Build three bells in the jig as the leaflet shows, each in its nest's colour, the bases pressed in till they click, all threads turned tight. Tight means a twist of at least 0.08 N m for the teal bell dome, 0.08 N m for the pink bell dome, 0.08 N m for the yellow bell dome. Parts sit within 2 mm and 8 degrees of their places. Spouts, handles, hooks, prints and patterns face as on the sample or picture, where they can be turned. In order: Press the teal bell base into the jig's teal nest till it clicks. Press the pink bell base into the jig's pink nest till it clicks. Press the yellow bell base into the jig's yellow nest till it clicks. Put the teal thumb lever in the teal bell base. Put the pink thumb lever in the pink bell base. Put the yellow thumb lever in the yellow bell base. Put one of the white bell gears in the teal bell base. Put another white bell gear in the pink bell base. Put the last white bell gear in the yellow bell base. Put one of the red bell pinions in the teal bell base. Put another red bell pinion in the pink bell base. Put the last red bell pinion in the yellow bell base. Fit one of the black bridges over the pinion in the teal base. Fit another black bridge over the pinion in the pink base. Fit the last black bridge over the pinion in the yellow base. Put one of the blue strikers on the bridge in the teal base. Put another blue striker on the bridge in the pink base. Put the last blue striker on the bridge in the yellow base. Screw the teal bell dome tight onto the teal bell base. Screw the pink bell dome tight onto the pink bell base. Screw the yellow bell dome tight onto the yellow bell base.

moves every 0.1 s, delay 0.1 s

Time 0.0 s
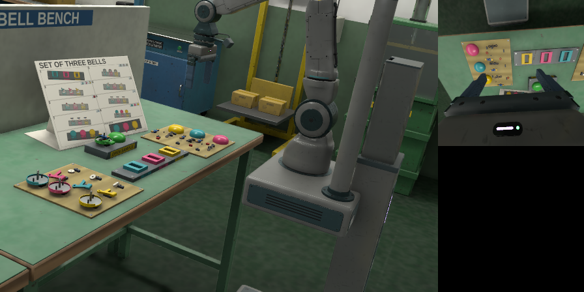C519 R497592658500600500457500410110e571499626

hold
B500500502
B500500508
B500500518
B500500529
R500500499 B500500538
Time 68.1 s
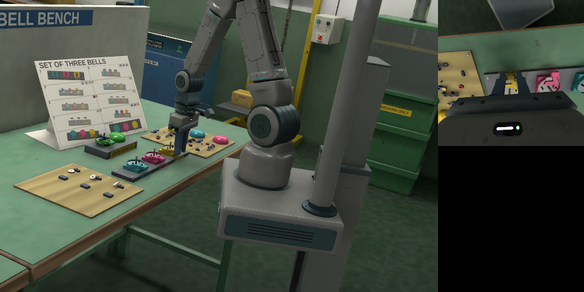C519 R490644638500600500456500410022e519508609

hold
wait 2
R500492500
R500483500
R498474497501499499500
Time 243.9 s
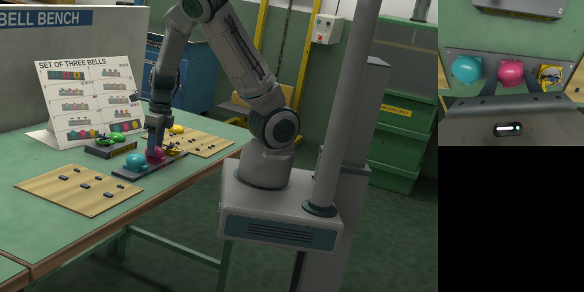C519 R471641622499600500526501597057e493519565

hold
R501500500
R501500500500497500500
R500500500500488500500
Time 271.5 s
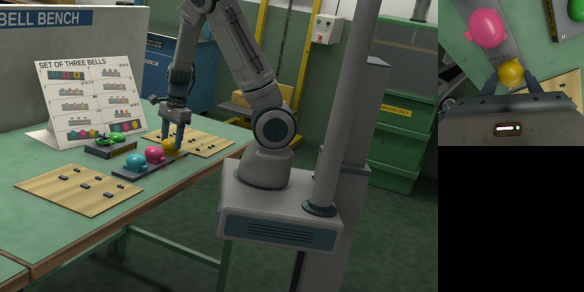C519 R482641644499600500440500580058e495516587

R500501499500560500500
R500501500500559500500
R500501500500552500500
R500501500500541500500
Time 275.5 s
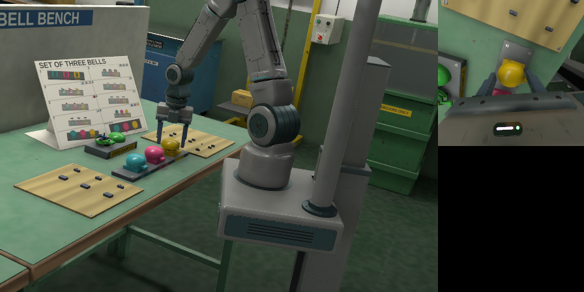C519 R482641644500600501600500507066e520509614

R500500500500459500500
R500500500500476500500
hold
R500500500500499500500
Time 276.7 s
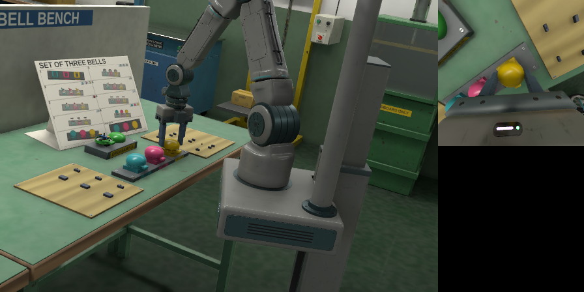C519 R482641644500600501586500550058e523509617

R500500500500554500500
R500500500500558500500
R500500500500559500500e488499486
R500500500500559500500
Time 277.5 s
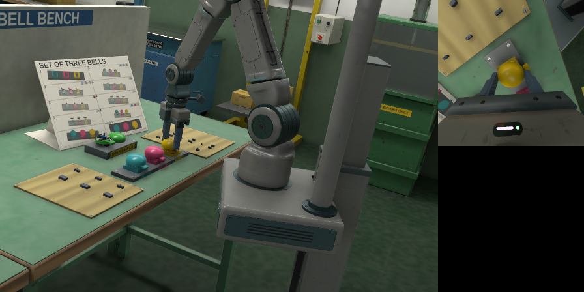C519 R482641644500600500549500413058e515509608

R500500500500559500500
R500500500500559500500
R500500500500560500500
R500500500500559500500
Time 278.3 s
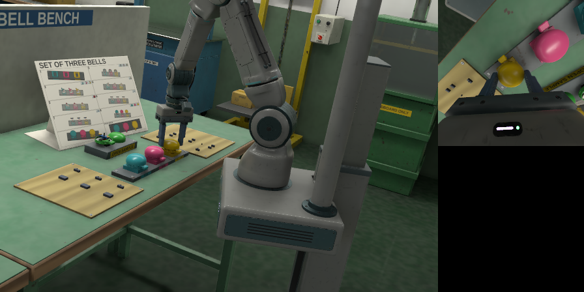C519 R482641644499600500409499459058e506511599

R500500500500559500500
R500500500500559500500
R500500500500559500500
R500500500500559500500
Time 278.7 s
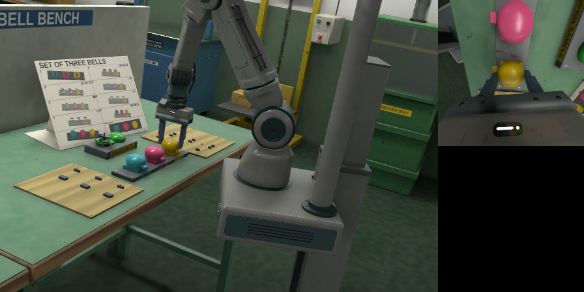C519 R482641644499600500408499540058e500513592

R500500500500559500500
R500500500500560500500
R500501500500560500500
R500501500500559500500
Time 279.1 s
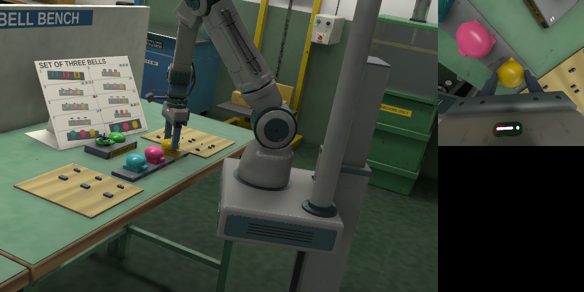C519 R482641644499600500468500595058e493517586

R500501500500558500500e480518479
R500501500500551499500
R500501500500541499500
R500500500500524500500
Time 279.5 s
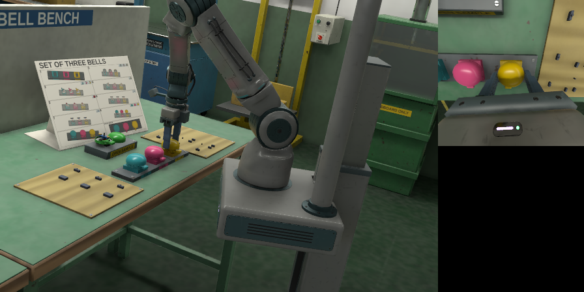C519 R482641644499600500542500591058e486523578

hold
hold
R500500500500500500500
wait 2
R500500500500500500510
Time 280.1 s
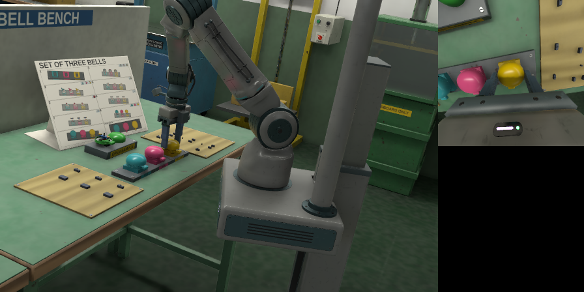C519 R482641644499600500555501584058e484525576

R500500500500500500508
hold
hold
R500500500500492500500
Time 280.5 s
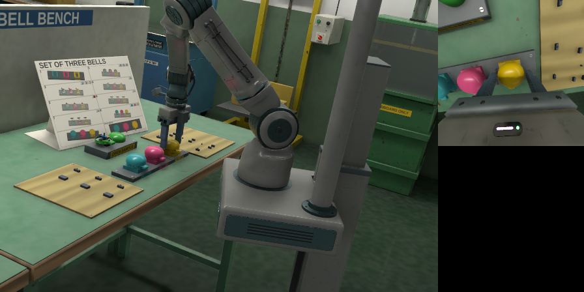C519 R482641644499600500555501584066e484525576

R500500500500478500500
R500500500500462500500
R500500500500450500500
R500500500500443500500
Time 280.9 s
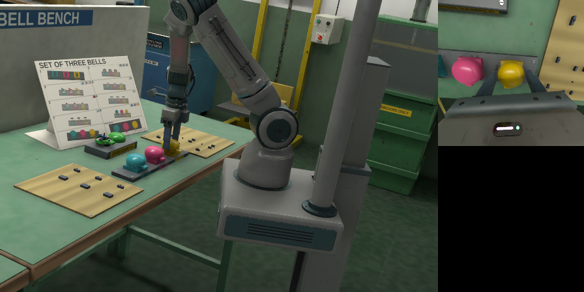C519 R482641644499600500521500598066e486523579

R500500500500441500500
R500500500500440500500
R500500500500440500500
R501499500500441500500
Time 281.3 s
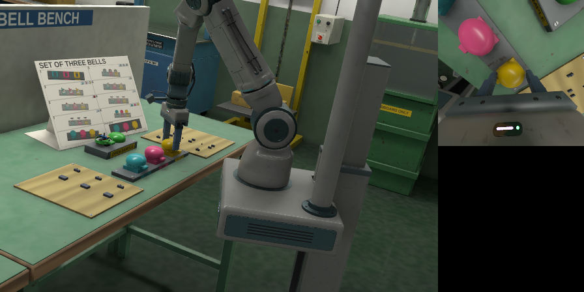C519 R482641644499600500442499581066e494517586

R501499500500441500500
R500500500500441500500e512493515
R500500500500441500500
R500500500500441499500
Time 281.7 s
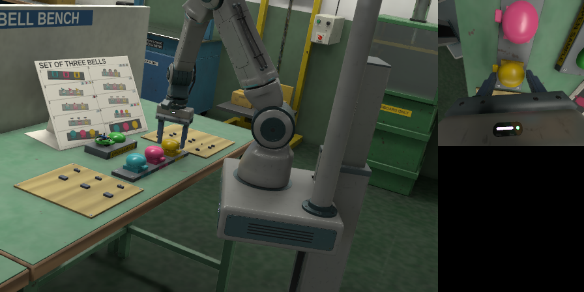C519 R482641644499600500401499512066e501513593

R500500500500440500500
R500500500500440500500
R500500500500441500500
R500499500500441500500
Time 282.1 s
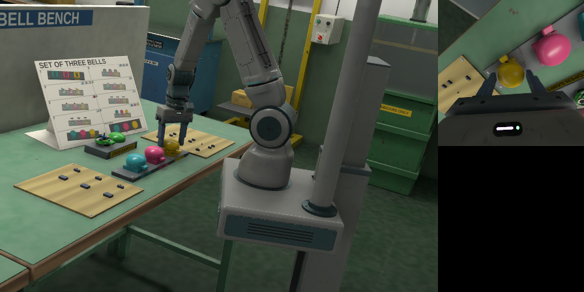C519 R482641644499600500424499435066e506511599

R500500500500441500500
R500500500500441500500
R500500500500441500500
R500499500500440500500
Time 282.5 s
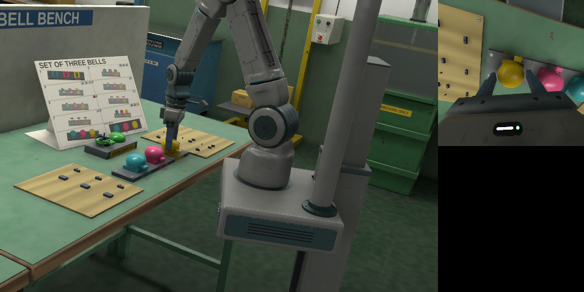C519 R482641644499600500497500400066e511510605

R500500500500440500500
R500500500500441500500e508500509
R500500500500441500500
R500500500500441500500
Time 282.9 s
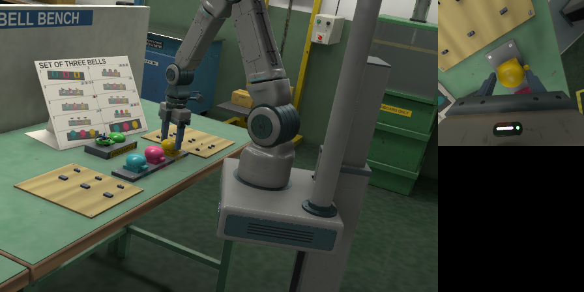C519 R482641644500600500572500431066e515509609

R500500500500441500500
R500500500500441500500
R500500500500440500500
R500500500500445500500
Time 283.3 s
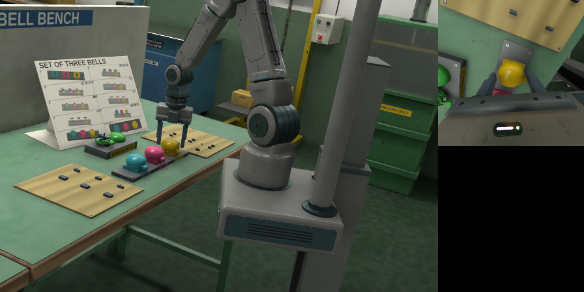C519 R482641644500600500600500506066e519509614

R500500500500453500500
R500500500500467501500
R500500500500484501500
R500500500500496500500
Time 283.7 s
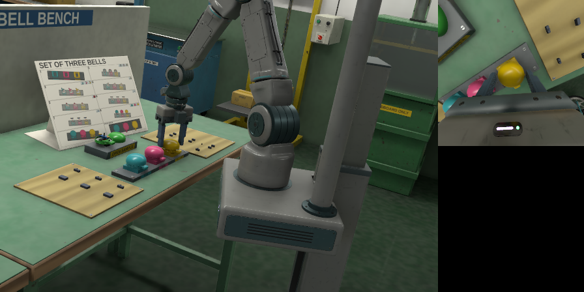C519 R482641644500600500579500561066e523510618

hold
R500500500500501500488
hold
hold
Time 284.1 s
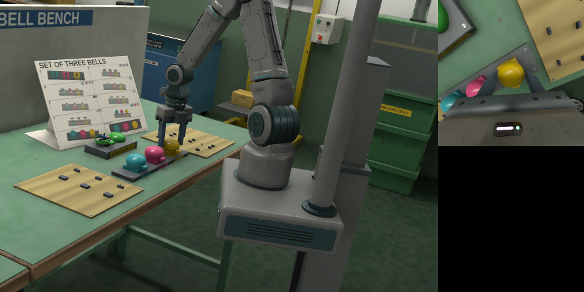C519 R482641644500600500579500561057e523510618

hold
R500500500500508500500
R500500500500522500495
R500500500500538500500
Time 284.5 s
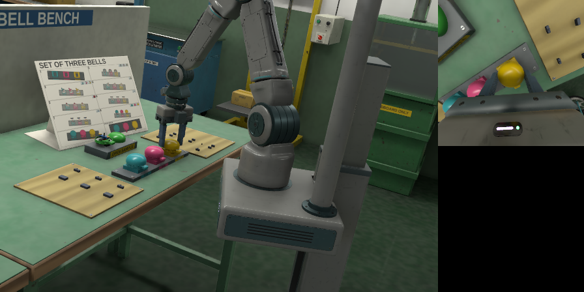C519 R482641644500600500583500555057e523510618

R500500500500550500500
R500500500500556500500
R500500500500559500500
R500500500500560500500
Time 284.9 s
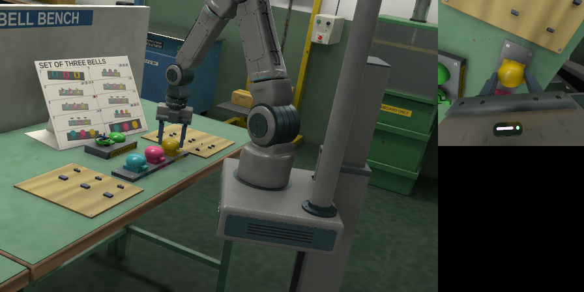C519 R482641644500600500599500489057e520509614

R500500500500559500500
R500500500500559500500
R500500500500559500500e488501486
R500500500500560500500
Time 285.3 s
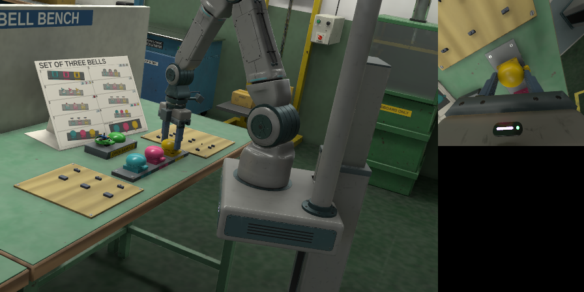C519 R482641644500600500558500419057e516509609

R500500500500560500500
R500500500500559500500
R500500500500559500500
R500500500500559500500
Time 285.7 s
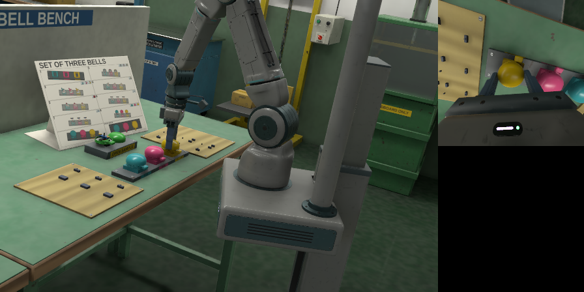C519 R482641644500600500479500402057e511510604

R500500500500559500500
R500500500500559500500
R500500500500560500500
R500500500500560500500
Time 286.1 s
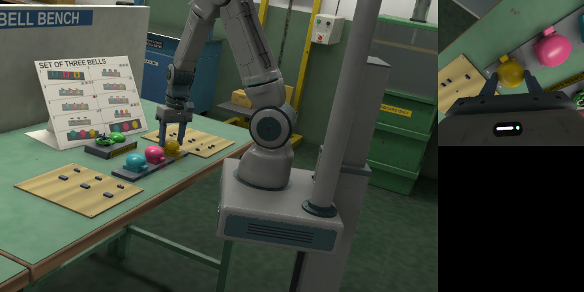C519 R482641644500600500414499450057e506511599

R500500500500559500500e485506483
R500500500500559500500
R500500500500559500500
R500500500500559500500
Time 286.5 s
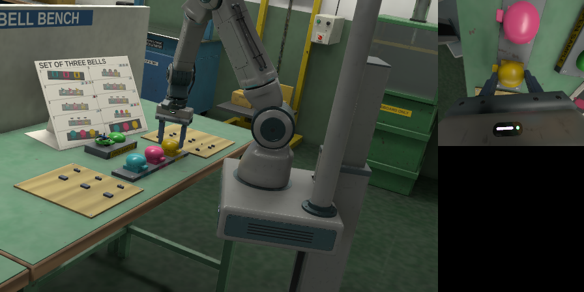C519 R482641644499600500405499530057e500513593

R500500500500560500500
R500500500500560500500
R500500500500559500500
R500500500500559500500
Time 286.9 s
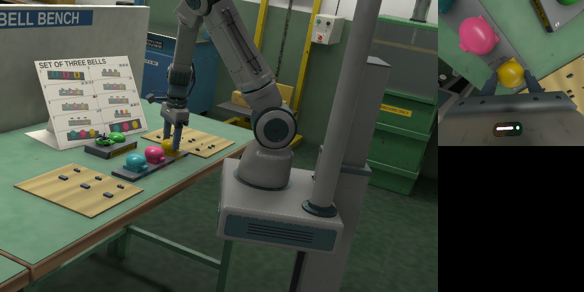C519 R482641644499600499459500591057e494517587

R500500500500559500500
R500500500500555500500e481517480
R500500500500547500500
R500500500500533499500
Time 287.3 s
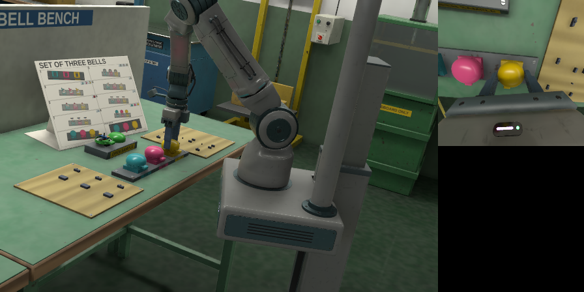C519 R482641644499600500535501594057e487523579

R500500500500516500500
hold
R500500500500500500500
hold
hold
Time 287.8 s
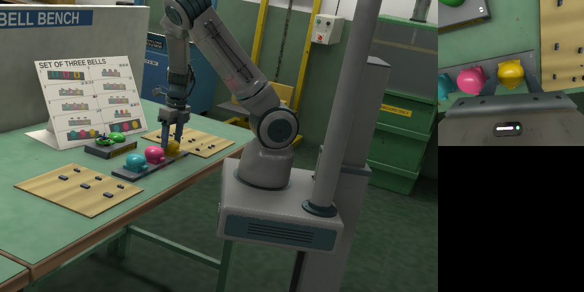C519 R482641644499600500555501584057e483526576

R500500500500500500510
R500500500500500500509
hold
hold
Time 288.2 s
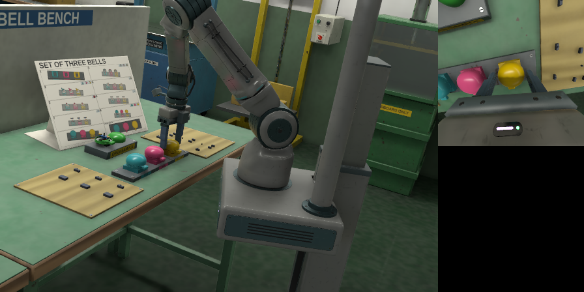C519 R482641644499600500555501584066e483526576

R501500500500497500500
R500500500500485500500
R500500500500470500500
R500500500500455500500
R501500500500446500500
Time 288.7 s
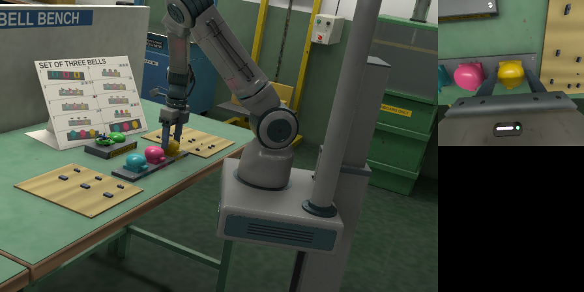C519 R482641644499600500537501593066e485524578

R500500500500442500500
R500499500500441500500
R499499500500441500500
R500499500500440500500
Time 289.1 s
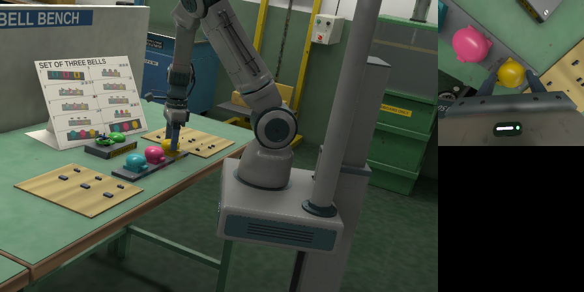C519 R482641644499600500461500592066e493518585

R500500500500440500500
R500500500500441500500
R500500500500441500500e512494514
R500500500500441500500
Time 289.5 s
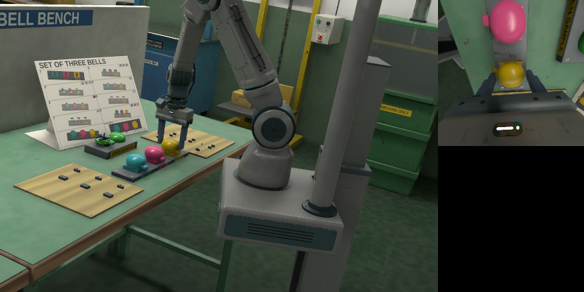C519 R482641644499600500405499532066e500513593

R500500500500440500500
R500500500500441500500
R500500500500441500500
R500500500500441500500
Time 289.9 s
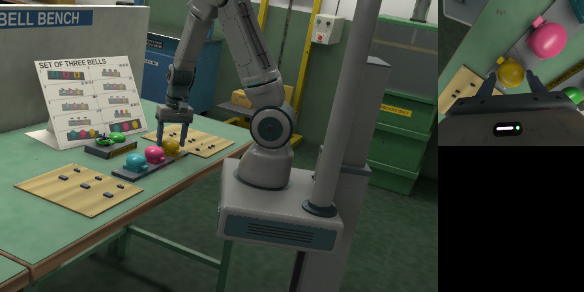C519 R482641644499600500412499452066e505511598

R500499500500440500500
R500499500500440500500
R500500500500441500500
R500500500500441500500
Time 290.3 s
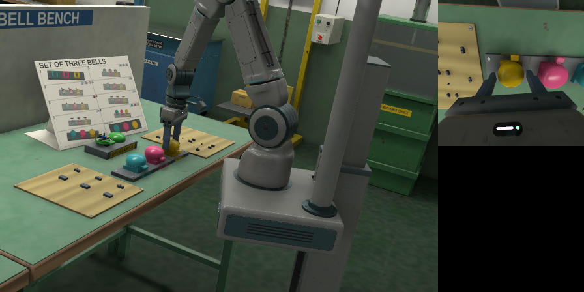C519 R482641644499600500477500403066e510510604

R500500500500441500500
R500500500500441500500
R500500500500441500500
R500500500500441500500e508500509
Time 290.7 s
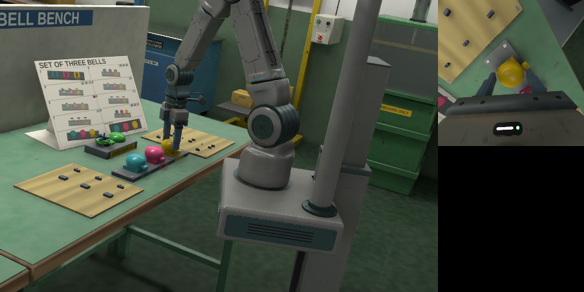C519 R482641644500600500556500417066e515509609

R500500500500440500500
R500500500500440500500
R501500500500441500500
R501500500500442500500
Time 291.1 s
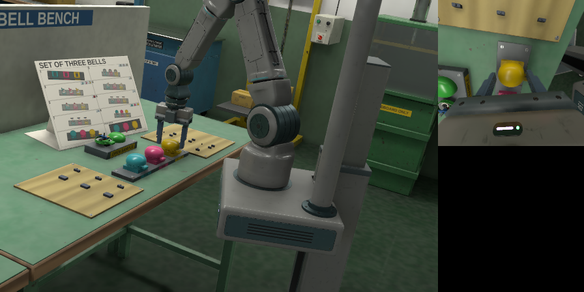C519 R482641644500600500599500486066e519509613

R500500500500449500500
R500500500500459501500
R500500500500476501500
hold
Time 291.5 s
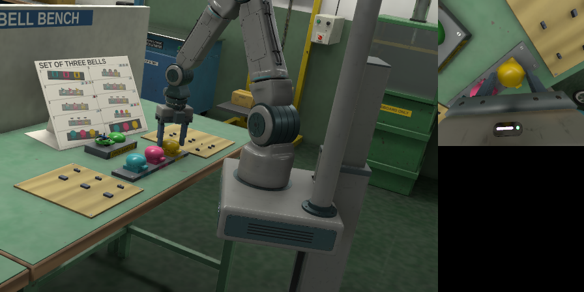C519 R482641644500600500584500555066e523510617

hold
R499500500500500500487
hold
hold
